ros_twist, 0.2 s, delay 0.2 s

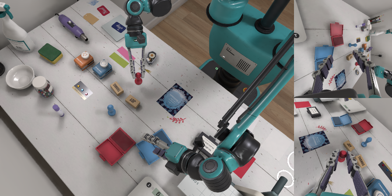R 540 -242 103, 45 54 -71, 77 -64 0, 23. L 727 13 153, 8 -73 -67, 8 -67 74, 70. Camera 888 120 916, -32 -28 -90, -70 72 3

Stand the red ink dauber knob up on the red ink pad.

right_twist: {linear: {x: 0.178, y: 0.107, z: 0.028}, angular: {x: -0.03, y: 0.01, z: 0.02}}
right_gripper: {position: 0.017}
left_twist: {linear: {x: 0.000, y: 0.000, z: 0.000}, angular: {x: 0.00, y: 0.00, z: 0.00}}
left_gripper: {position: 0.070}
